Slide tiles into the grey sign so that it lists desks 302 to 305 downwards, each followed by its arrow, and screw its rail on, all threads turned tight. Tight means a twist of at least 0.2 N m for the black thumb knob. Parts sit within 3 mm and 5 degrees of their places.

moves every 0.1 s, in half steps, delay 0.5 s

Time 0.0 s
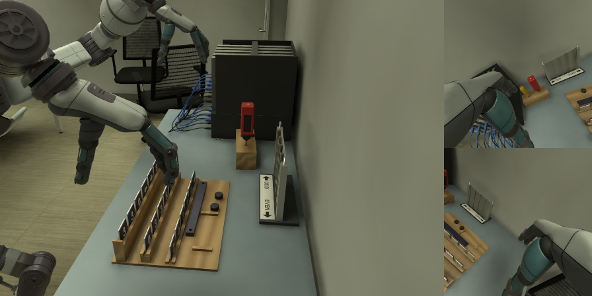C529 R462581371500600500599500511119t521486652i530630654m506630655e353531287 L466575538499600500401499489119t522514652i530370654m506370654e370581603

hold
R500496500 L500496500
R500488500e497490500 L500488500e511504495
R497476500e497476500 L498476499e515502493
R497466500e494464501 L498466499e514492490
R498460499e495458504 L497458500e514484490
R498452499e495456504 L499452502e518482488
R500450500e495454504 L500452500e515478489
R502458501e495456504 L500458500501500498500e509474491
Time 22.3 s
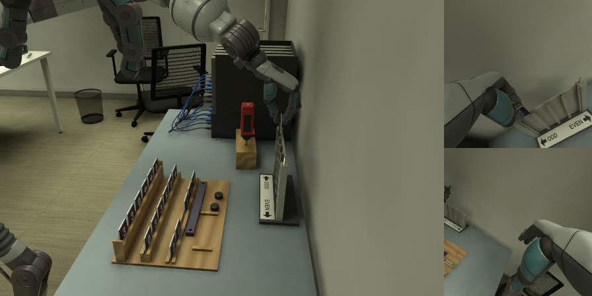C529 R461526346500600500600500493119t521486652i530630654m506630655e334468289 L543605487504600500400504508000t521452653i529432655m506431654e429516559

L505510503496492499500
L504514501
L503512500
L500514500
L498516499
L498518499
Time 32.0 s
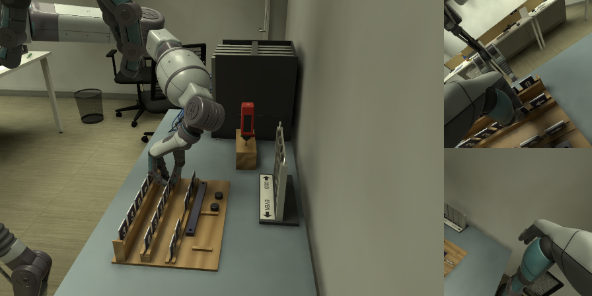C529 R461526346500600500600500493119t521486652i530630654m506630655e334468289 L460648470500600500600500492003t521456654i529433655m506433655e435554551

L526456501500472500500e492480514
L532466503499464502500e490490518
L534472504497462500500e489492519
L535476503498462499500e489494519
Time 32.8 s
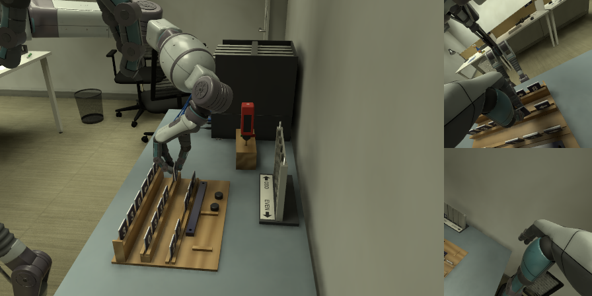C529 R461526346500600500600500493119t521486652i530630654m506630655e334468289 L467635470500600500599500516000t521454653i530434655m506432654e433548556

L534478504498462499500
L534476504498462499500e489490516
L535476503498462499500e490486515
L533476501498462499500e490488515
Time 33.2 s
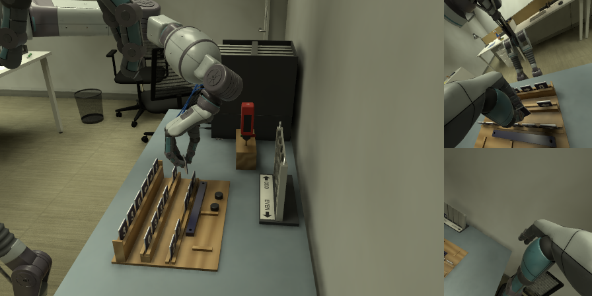C529 R461526346500600500600500493119t521486652i530630654m506630655e334468289 L474629470500600499590501543000t521454653i530434655m506432654e431546559

L532478503498462499500e491492516
L535476503498462499500
L535476503497464500500
L535474503498464499500
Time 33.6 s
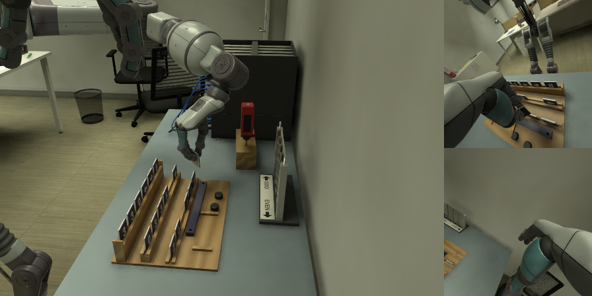C529 R461526346500600500600500494119t521486652i530630654m506630655e334468289 L482624471500600498575501567000t521454653i530434655m506432654e429544563

L534476504498462499500e486484517
L533476501498462499500e487482515
L533476501498462499500e491484513
L533480501498462499500e490486515
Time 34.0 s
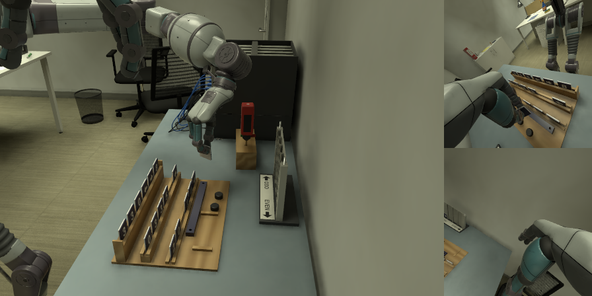C529 R461526346500600500600500493119t521486652i530630654m506630655e334468289 L489620471501600498553501585000t521454653i530434655m506432654e427543566

L535476503498462499500
L535472503498462499500
L532476503498462499500
L533478501498462499500e491476509
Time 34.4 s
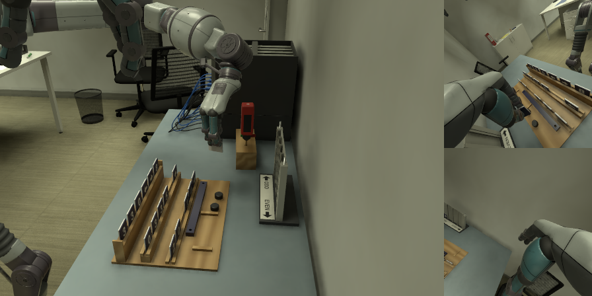C529 R461525346500600500600500494119t521486652i530630654m506630655e334468289 L496614472501600498531502595000t521454653i530434655m506432654e425540568

L533478501498462499500
L535476503498462499500
L535480503498462499500
L535480503500464497500e498468499
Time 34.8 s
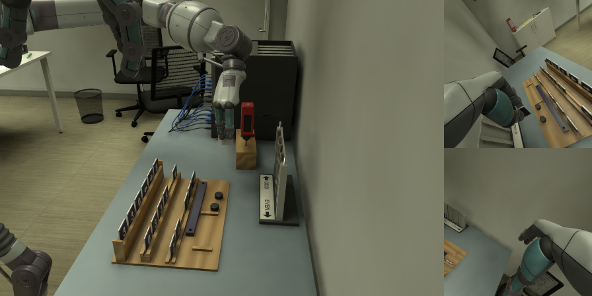C529 R461526346500600500600500493119t521486652i530630654m506630655e334468289 L503609472502600498502502600000t521454653i530434655m506432654e423537571

L533482501500464497500e501464496
L533484501498462499500e503466492
L533488501498462499500
L534490500500462497500
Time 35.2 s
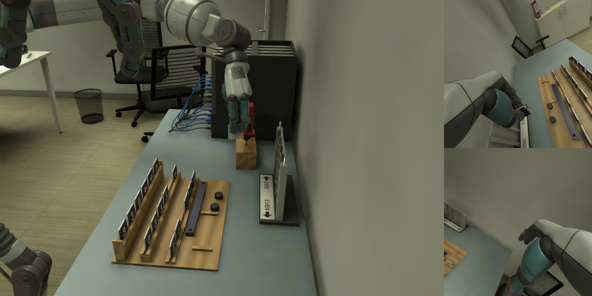C529 R461526346500600500600500493119t521486652i530630654m506630655e334468289 L510605473502600498474503597000t521454653i530434655m506432654e422532572

L534494500501462498500
L533496501500462500500e509462480
L535498503500462500500e513464475
L533498501498462499500e513468475
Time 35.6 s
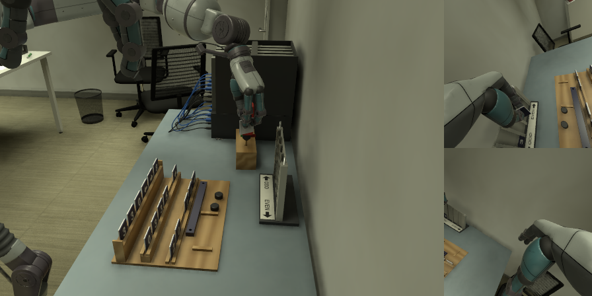C529 R461526346500600500600500493119t521486652i530630654m506630655e334468289 L518601473503600498448503586000t521454653i530434655m506432654e422525571

L533498501500462497500
L533502501501462498500
L536500501501462498500
L536504501500462500500e520484465
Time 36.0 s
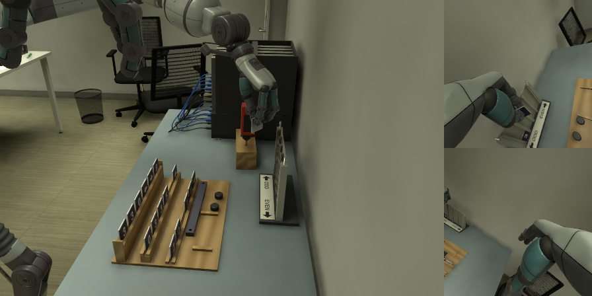C529 R461526346500600500600500493119t521486652i530630654m506630655e334468289 L525599474503600498426504567000t521454653i530434655m506432654e424518567

L535506503500462500500
L532508500501466498500
L526518501503470500500
L520522502500478500500
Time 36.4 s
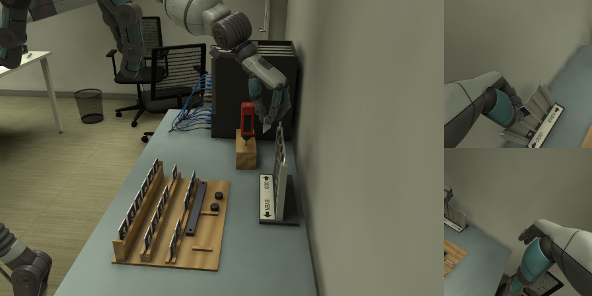C529 R461526346500600500600500493119t521486652i530630654m506630655e334468289 L534599474504600498409504541000t521454653i530434655m506432654e428512560

L510526500500488500500
L503522502
L502512501501498498500
L500504500t503485495
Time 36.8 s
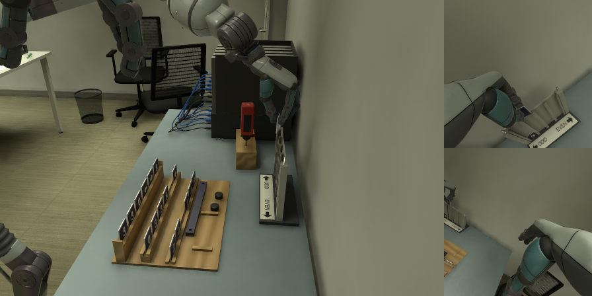C529 R461526346500600500600500493119t521486652i530630654m506630655e334468289 L540600474504600499402504518000t521454653i530434655m506432654e431511555

L498502499
hold
hold
hold
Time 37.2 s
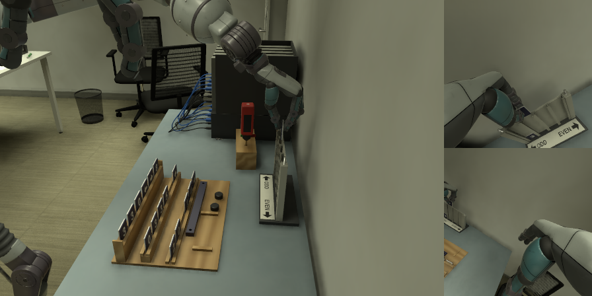C529 R461526346500600500600500493119t521486652i530630654m506630655e334468289 L543605475504600499400504508000t521454653i530434655m506432654e434514551

L500504503499496502500e500494497
L502508504496492502500
L502510501497492500500
L500514500
L500514500
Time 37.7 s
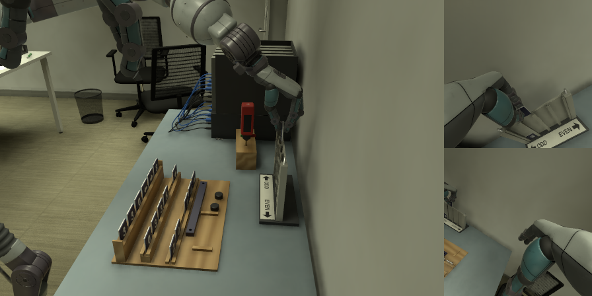C529 R461526346500600500600500493119t521486652i530630654m506630655e334468289 L543605475505600500400505507000t522453653i530434655m506432654e434514551

L500516500
L500516500
L500516500
L500514500
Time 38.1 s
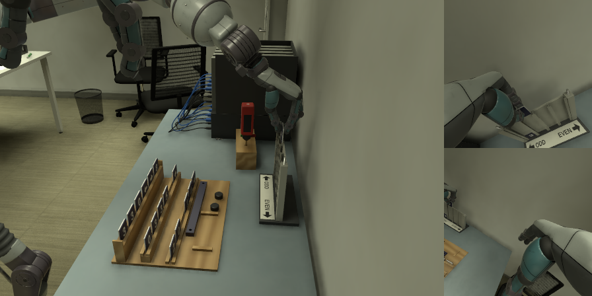C529 R461526346500600500600500493119t521486652i530630654m506630655e334468289 L543607475504600498400504503000t522453653i530434655m506432654e434514551

L498510499
L500504500
hold
L500500500
